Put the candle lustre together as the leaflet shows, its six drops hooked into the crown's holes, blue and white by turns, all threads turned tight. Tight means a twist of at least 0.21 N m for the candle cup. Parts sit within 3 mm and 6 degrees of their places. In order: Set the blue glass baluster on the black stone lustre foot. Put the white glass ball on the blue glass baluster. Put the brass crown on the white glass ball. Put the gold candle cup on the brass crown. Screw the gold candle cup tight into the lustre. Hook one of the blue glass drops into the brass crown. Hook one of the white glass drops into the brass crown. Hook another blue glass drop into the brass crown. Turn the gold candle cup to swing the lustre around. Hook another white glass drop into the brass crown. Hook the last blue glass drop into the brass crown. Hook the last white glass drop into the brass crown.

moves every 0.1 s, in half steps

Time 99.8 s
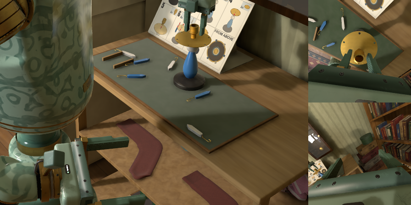C535 R498645409595507531529525408110e376632409 L537683621500600499592499461044e479597651

L500498500500384500500
L500500500500384502500e504494499
L500500500500384502500
L498500502500384502500
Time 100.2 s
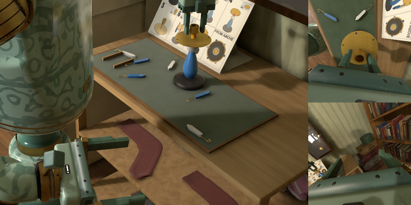C535 R498645409595507531529525408110e376632409 L537683621500600499591500542044e479597651

Re500500502 L500498502500384502500e500498500
L498500500498382500500
L498500500498384500500
L500498500500384500500
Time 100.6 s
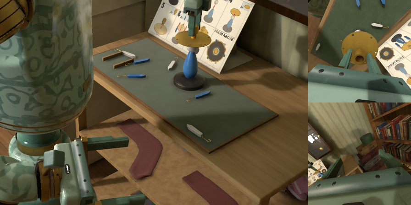C535 R498645409595507531529525408110e376632409 L537683622501600499529501596044e478597651

L500498500500384502500
L500500500498384502500
L500500500498384500500e502496500
L500500500500384500500
